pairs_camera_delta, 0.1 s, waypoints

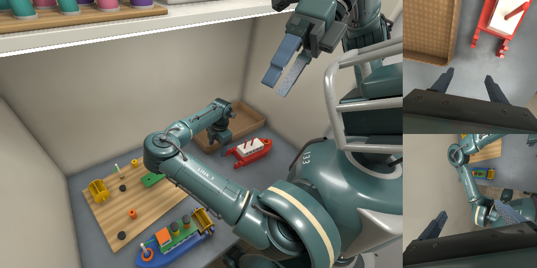R 137 -87 343, -43 85 31, 52 -5 85, 110. L 67 61 826, -1 73 68, 56 57 -60, 72. Base. Camera 710, 2 -73 -68

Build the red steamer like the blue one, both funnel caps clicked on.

R: position x=+0 y=+0 z=+0 rotation rx=-0.1 ry=+0.1 rz=+0.0 | L: position x=-94 y=+25 z=-18 rotation rx=-0.2 ry=+0.3 rz=+0.4 | base forward=-1 left=+0 turn_left=+0.0
